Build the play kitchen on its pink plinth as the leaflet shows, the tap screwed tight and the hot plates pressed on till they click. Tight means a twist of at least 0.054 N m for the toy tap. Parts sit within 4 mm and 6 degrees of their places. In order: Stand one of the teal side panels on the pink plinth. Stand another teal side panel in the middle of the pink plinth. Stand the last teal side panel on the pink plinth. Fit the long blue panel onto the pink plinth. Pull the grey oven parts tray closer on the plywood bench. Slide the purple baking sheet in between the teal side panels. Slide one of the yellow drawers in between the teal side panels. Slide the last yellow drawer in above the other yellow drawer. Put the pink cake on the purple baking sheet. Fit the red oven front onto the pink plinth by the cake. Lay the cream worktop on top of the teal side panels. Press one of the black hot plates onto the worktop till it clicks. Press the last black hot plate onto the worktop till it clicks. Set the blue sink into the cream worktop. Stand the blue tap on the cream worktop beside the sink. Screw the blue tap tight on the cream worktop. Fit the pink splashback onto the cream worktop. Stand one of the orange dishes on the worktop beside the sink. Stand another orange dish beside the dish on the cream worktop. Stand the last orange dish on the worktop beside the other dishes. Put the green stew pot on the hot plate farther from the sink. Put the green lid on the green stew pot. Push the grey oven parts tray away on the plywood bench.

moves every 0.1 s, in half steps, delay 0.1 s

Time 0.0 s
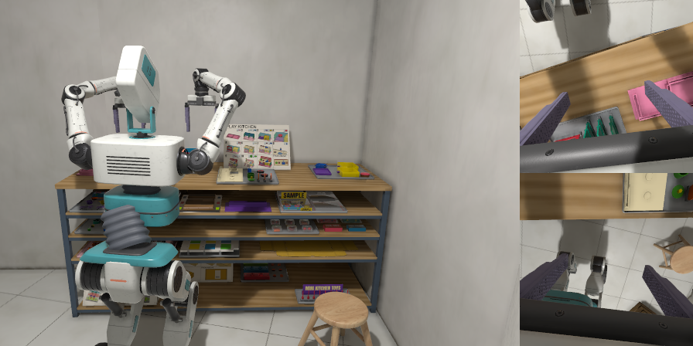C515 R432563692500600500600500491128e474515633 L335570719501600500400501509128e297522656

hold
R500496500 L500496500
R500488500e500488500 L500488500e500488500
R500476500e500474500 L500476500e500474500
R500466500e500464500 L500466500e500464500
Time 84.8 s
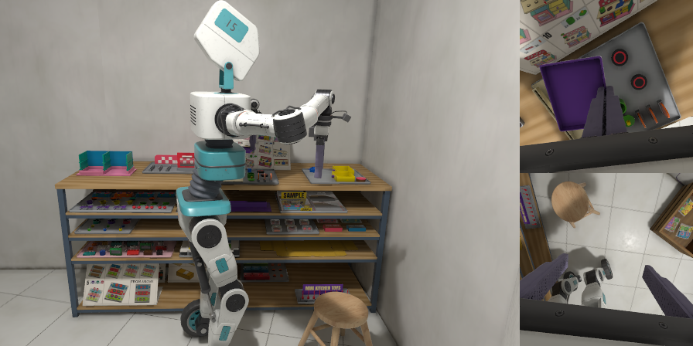C515 R555580573500600500481500402128e525529509 L489601775500600500596500473002e418533761

B440500500
B444500500
B450500500
B459500500
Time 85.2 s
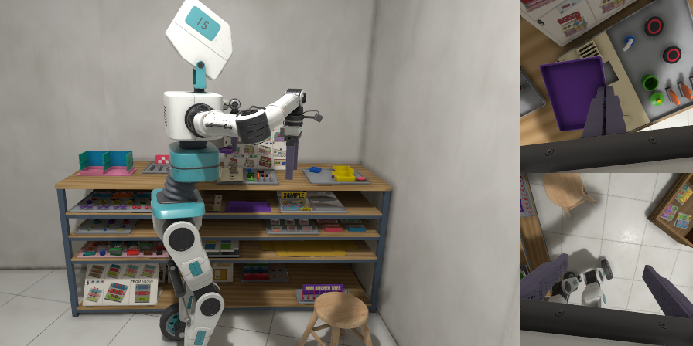C515 R530580565500600500481500402128e499529501 L463601767500600501596500473002e393533752

B470500500
B483500500
B494500501
B500500508
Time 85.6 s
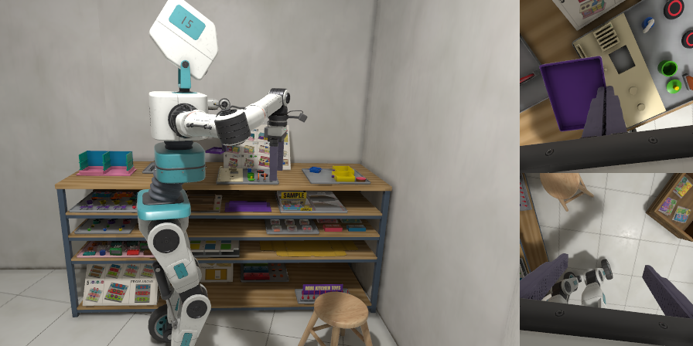C515 R518580561500600500481500402128e486529496 L452601763500600501596500473002e379533748

B501500519
B500500531
R500500503 L496500502 B500500541
R500500503 B500500550
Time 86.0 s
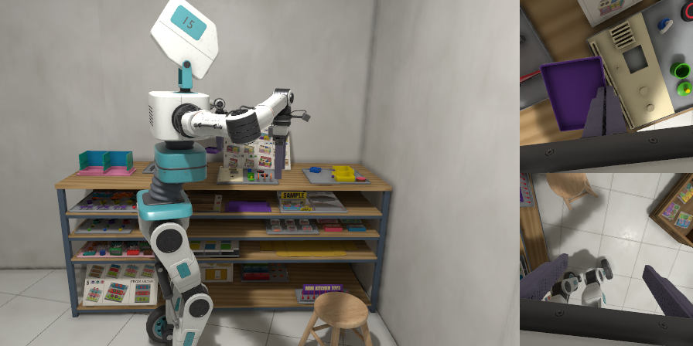C515 R523580569500600500488500401128e492529500 L442601766500600501598500480002e372533746

L499500499 B499500559
B499500566
R499498501 L497498500 B500500571
B500500574
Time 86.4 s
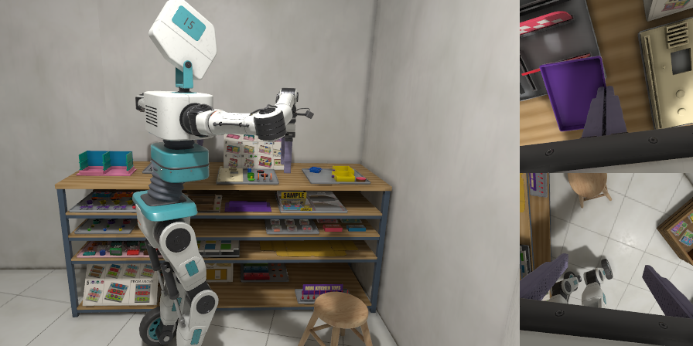C515 R529580591500600500507500400128e511529517 L412601769500600501600500498002e349533737

B500500576
R500500500 B500500575
B500500573
B500500569
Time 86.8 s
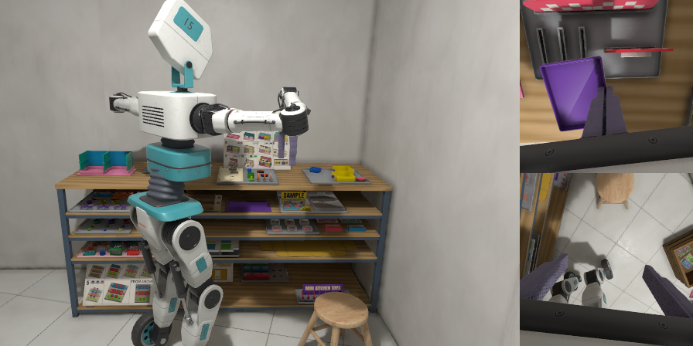C515 R531580620500600500530500405128e531529543 L376601765500600501598500522002e322533719

B500500563
B500500556
B500500547
R501500499 L501500501 B500500537
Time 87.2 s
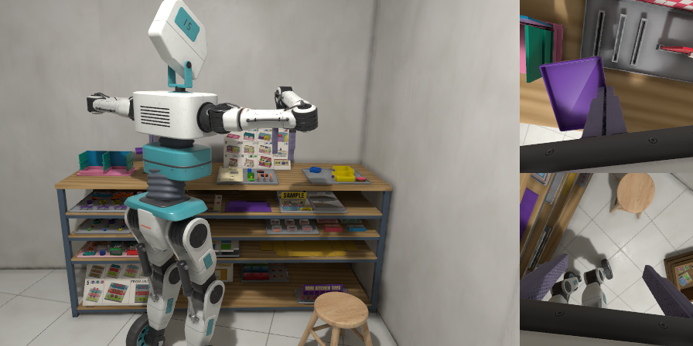C515 R528580642500600500547500412128e542529568 L348601756500600501592500539002e303533699

B500500527
R501500499 B500500515
R500500497 L503500500
hold
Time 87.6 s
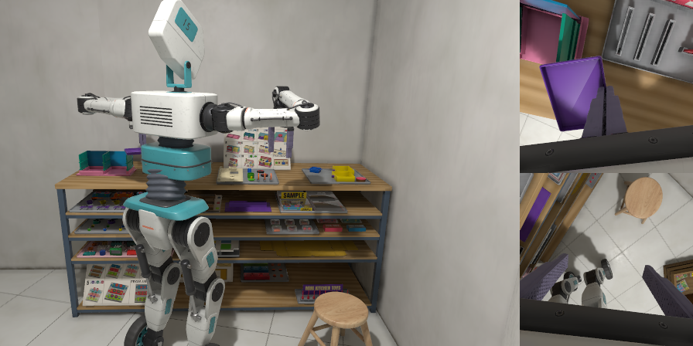C515 R525580650500600500553500415128e546529579 L339601751500600500589500546002e296533690

hold
hold
R500500500
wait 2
L490500496500508500500
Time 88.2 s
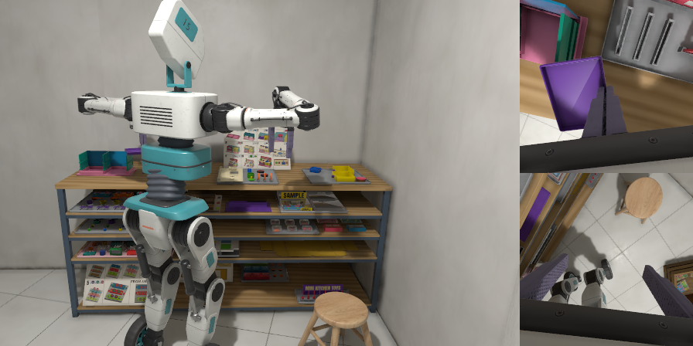C515 R525580649500600500553500415128e546529579 L339601751500600500589500546002e296533690

L480500489500516500500
L467500483500524500500
L457500479500532500500
L454500479500536500500
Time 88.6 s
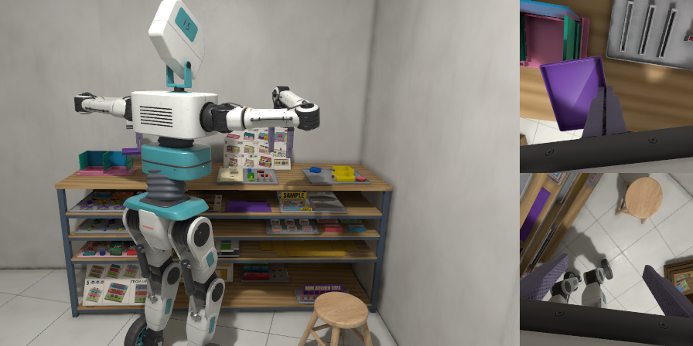C515 R526580649500600500553500415128e546529579 L334601748500600501595500532002e294532686

L452500478499536501500
L454500476499534501500
L454500476500534500500
L452500478500536500500
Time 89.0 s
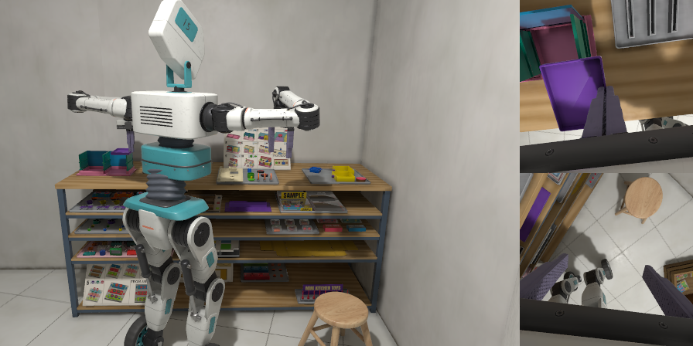C515 R526580649500600500553500415128e546529579 L324601743500600501600500505002e291530677

L452500478499536501500
L452500478499536501500e490500461
L452500478500536500500
L452500478500536500500
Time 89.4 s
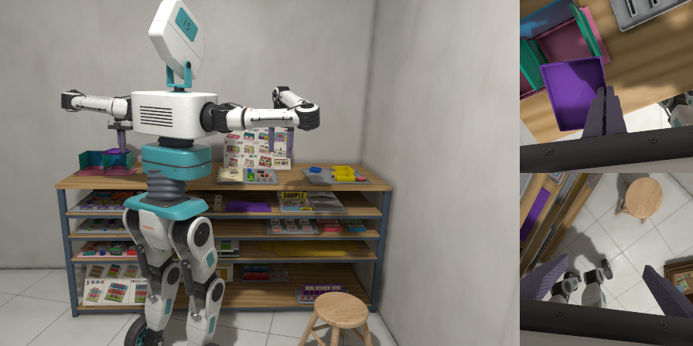C515 R526580649500600500553500415128e546529579 L313601738500600501597501477002e289528668

L452500478499536501500
L454500476499534501500
L454500476499534499500
L452500478499536499500
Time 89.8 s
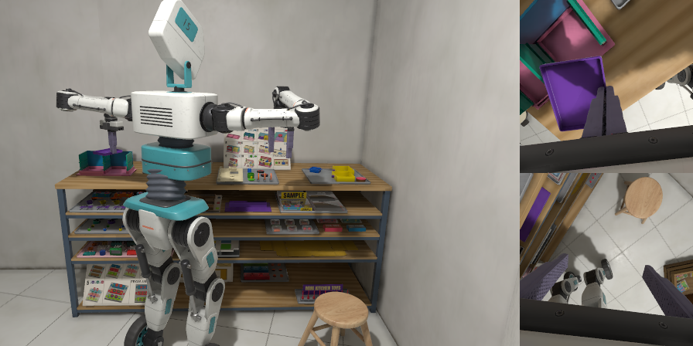C515 R526580649500600500553500415128e546529579 L303601732500600500588501452002e288527660

L452500478500536500500
L454500479501536501500e499502469
L454500479500536500500e499504472
L452500478499536501500e499506475
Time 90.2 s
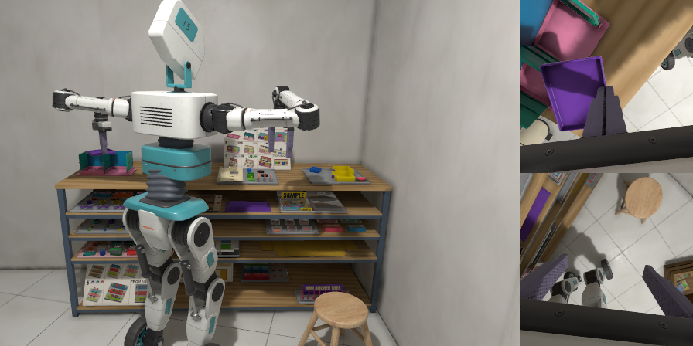C515 R525580649500600500553500415128e546530579 L293601727500600501571500430002e287526653

L452500478499536501500e501500476
L451502476499536501500e501502479
L454502476500536500500e501504479
L454508476500536500500
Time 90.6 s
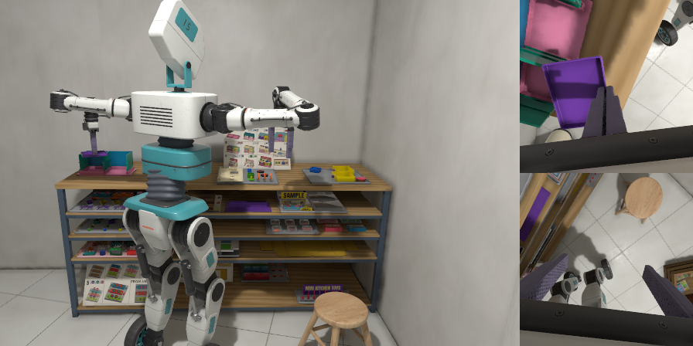C515 R526580649500600500553500415128e546530579 L282601722500600500549500413002e288527648

L452518478500536500500
L455536480499534501500
L461556483500530503500
L471572487501522501500
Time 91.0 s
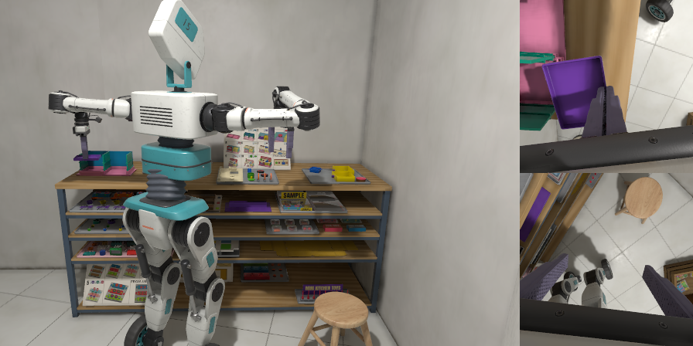C515 R525580649500600500553500415128e546529579 L272608717500600500524500403002e288528644

L483576492500512500500e499526501
L491558497500506500500
L497536500
L499516499
